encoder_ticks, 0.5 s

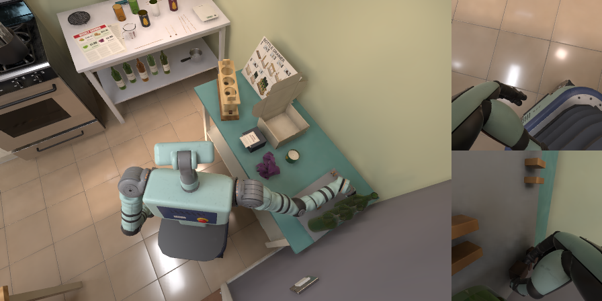R joints 2 51 47 53 19 -64 -2, 168 -868 827, -58 -42 -70, 70 -69 -17, 12, tips 13 23 104, 13 57 105, 5 37 62. L joints -29 13 -4 63 64 -35 59, 32 267 469, 15 -77 -62, -1 -63 78, 81, tips 13 10 103, 18 -89 104, 3 -90 105. Torso joints 252. Base. Camera -192 -127 2036, 43 1 -90, 11 -99 4
2068,2625,2583,2655,2267,1321,2021,12,13,23,104,13,57,105,5,37,62,1719,2192,2000,2766,2773,1648,2722,81,13,10,103,18,-89,104,3,-90,105,252,0,0,2048

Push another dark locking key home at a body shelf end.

2068,2625,2583,2655,2266,1321,2021,0,14,30,103,14,49,103,5,37,59,1719,2192,2000,2766,2772,1648,2723,81,13,10,103,18,-89,104,3,-89,105,252,0,0,2048
